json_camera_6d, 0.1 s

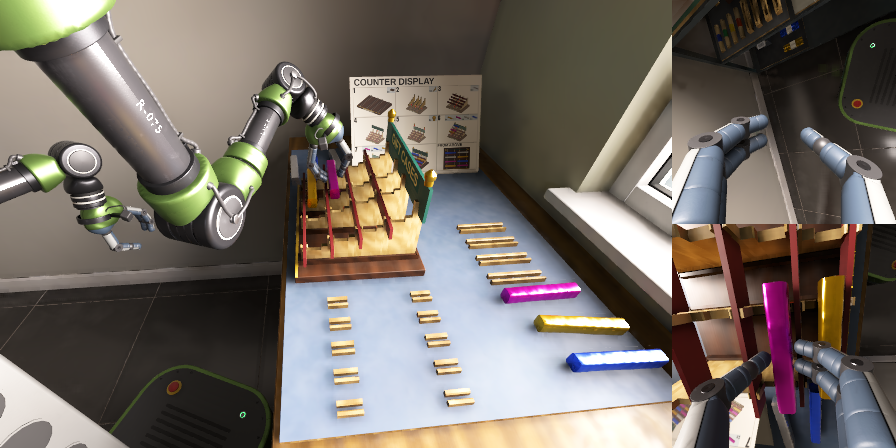R -12 -131 791, 13 78 61, -99 16 2, 25, tips 0 -23 146, 12 20 146, -12 18 146. L -511 31 802, 23 46 86, -26 88 -40, 36, tips 0 27 146, 12 -26 147, -12 -26 147. Base. Camera 523, 1 -77 -64
{"right": {"position": [-0.012, -0.131, 0.791], "rotation": [0.081, 0.607, -0.790, -0.988, 0.156, 0.019], "gripper": 0.025, "thumb": [0.000, -0.023, 0.146], "index": [0.012, 0.020, 0.146], "middle": [-0.012, 0.018, 0.146]}, "left": {"position": [-0.511, 0.031, 0.802], "rotation": [0.937, 0.131, -0.322, -0.262, 0.876, -0.404], "gripper": 0.036, "thumb": [0.000, 0.027, 0.146], "index": [0.012, -0.026, 0.147], "middle": [-0.012, -0.026, 0.147]}, "base": [0.000, 0.000, 0.000]}

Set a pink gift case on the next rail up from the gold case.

{"right": {"position": [-0.012, -0.130, 0.791], "rotation": [0.081, 0.607, -0.791, -0.988, 0.156, 0.019], "gripper": 0.026, "thumb": [0.000, -0.023, 0.146], "index": [0.012, 0.020, 0.146], "middle": [-0.012, 0.021, 0.146]}, "left": {"position": [-0.511, 0.031, 0.802], "rotation": [0.938, 0.132, -0.322, -0.262, 0.876, -0.404], "gripper": 0.036, "thumb": [0.000, 0.027, 0.146], "index": [0.012, -0.026, 0.147], "middle": [-0.012, -0.026, 0.147]}, "base": [0.000, 0.000, 0.000]}
